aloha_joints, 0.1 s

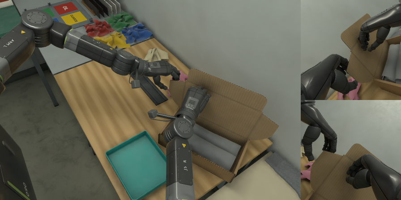R joints 59 18 -69 79 -6 -27 66, 654 47 194, 62 35 -71, 61 35 71, 4, tips 15 37 125, 21 56 126, 4 57 125, -13 57 122, -27 59 110. L joints 93 44 -111 93 25 -26 78, 626 162 180, 39 -16 -90, -84 32 -43, 30, tips 15 -24 124, 21 -69 125, 4 -69 125, -13 -70 122, -28 -71 109. Torso joints 377. Base. Camera 204 -342 841, 36 55 -76, 84 -54 0
[1.623, 0.774, -1.945, 1.623, 0.431, -0.449, 1.356, 0.31, 0.015, -0.024, 0.124, 0.021, -0.069, 0.125, 0.004, -0.069, 0.125, -0.013, -0.070, 0.122, -0.028, -0.071, 0.109, 1.026, 0.318, -1.200, 1.383, -0.107, -0.473, 1.152, 0.04, 0.015, 0.037, 0.125, 0.021, 0.056, 0.126, 0.004, 0.057, 0.125, -0.013, 0.057, 0.122, -0.027, 0.059, 0.110, 0.377, 0.000, 0.000, 0.000]

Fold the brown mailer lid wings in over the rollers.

[1.623, 0.773, -1.946, 1.623, 0.431, -0.449, 1.356, 0.31, 0.015, -0.025, 0.124, 0.021, -0.069, 0.126, 0.004, -0.069, 0.125, -0.013, -0.070, 0.122, -0.028, -0.072, 0.109, 1.028, 0.317, -1.201, 1.382, -0.106, -0.472, 1.151, 0.05, 0.014, 0.037, 0.124, 0.021, 0.056, 0.126, 0.005, 0.058, 0.125, -0.013, 0.058, 0.121, -0.027, 0.059, 0.110, 0.377, 0.000, 0.000, 0.000]
